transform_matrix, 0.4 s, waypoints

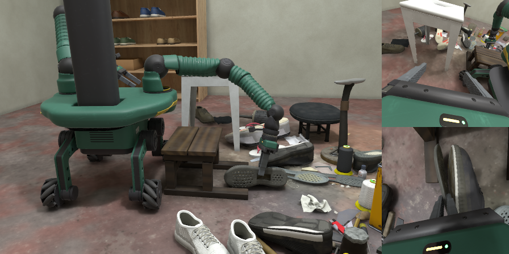R -84 -652 88, -20 22 -95, 98 10 -18, 11. L 448 3 391, 0 -82 -58, -100 1 -1, 110. Base. Camera -1319 -466 687, 95 8 -30, 8 -100 -3
right matrix: -0.057 0.978 -0.202 -0.084 0.969 0.102 0.223 -0.652 0.239 -0.183 -0.954 0.088; gripper: 0.011
left matrix: -0.016 -1.000 0.002 0.448 -0.578 0.007 -0.816 0.003 0.816 -0.014 -0.578 0.391; gripper: 0.110
base: 0.000 0.000 0.000

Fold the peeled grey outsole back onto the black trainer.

right matrix: -0.041 0.966 -0.254 -0.081 0.973 0.097 0.211 -0.650 0.229 -0.239 -0.944 0.083; gripper: 0.009
left matrix: -0.016 -1.000 0.003 0.448 -0.577 0.007 -0.817 0.003 0.817 -0.015 -0.577 0.391
